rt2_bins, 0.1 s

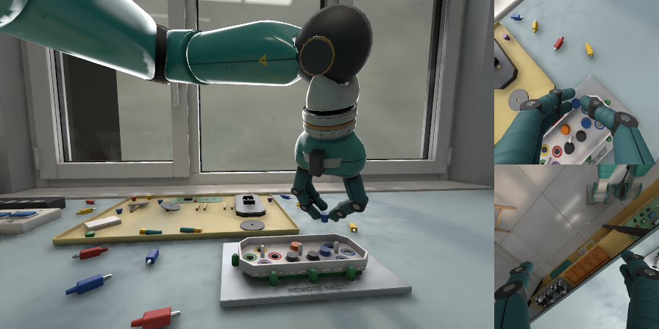R 347 -270 237, 0 0 -100, 0 100 0, 126, tips 0 -75 146, 12 74 147, -12 74 147. L 498 122 73, 49 9 -87, -10 -98 -16, 8, tips 0 13 145, 12 -10 146, -12 -13 146. Base. Head 34 6. Camera 163 52 180, 82 56 -10, 56 -83 0

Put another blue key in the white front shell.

0 128 128 128 128 128 128 0 128 128 128 128 128 128 128 128 128 126 126 121 127 128 132 255 128 128 128 128 128 128 128 128 128 128 128 128 128 128
